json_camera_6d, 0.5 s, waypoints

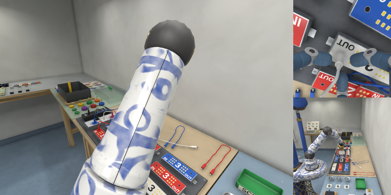R -14 252 670, -3 93 36, -63 -30 72, 29, tips 0 -24 133, 18 10 133, -18 11 133. Base. Camera 538, 1 -93 -37
{"arm": {"position": [-0.014, 0.252, 0.670], "rotation": [-0.777, 0.209, -0.594, -0.629, -0.297, 0.719], "gripper": 0.029, "thumb": [0.000, -0.024, 0.133], "index": [0.018, 0.010, 0.133], "middle": [-0.018, 0.011, 0.133]}, "base": [0.000, 0.000, 0.000]}

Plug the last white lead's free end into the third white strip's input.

{"arm": {"position": [-0.045, 0.178, 0.634], "rotation": [-0.777, 0.209, -0.593, -0.629, -0.298, 0.718], "gripper": 0.021, "thumb": [0.000, -0.019, 0.133], "index": [0.016, 0.009, 0.133], "middle": [-0.016, 0.009, 0.133]}, "base": [0.000, 0.000, 0.000]}
